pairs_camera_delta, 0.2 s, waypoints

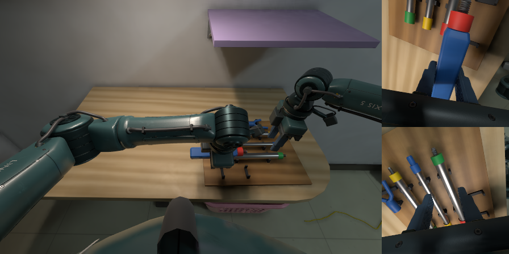R 260 44 548, -9 68 73, -14 72 -69, 42. L 67 76 510, -3 37 93, 4 93 -36, 29. Base. Head -3 46. Camera 529, 0 -70 -72

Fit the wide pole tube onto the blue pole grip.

R: position x=-70 y=+2 z=+10 rotation rx=+0.4 ry=-1.0 rz=-3.9 | L: position x=-38 y=-16 z=-12 rotation rx=+12.0 ry=-0.9 rz=-0.2 grip=-29 | base forward=+0 left=+0 turn_left=+0.0 | head pan=+0.5 tilt=+0.0
